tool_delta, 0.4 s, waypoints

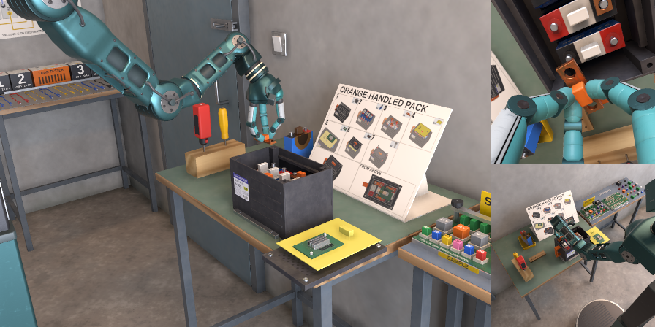R 31 428 1363, 3 100 5, -94 1 34, 7, tips 0 -6 152, 20 11 152, -6 4 153. Base. Camera 630, -2 35 94, 100 7 0

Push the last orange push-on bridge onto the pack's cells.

R515462516504500512493t500512493i483490492m518490488 B500500500
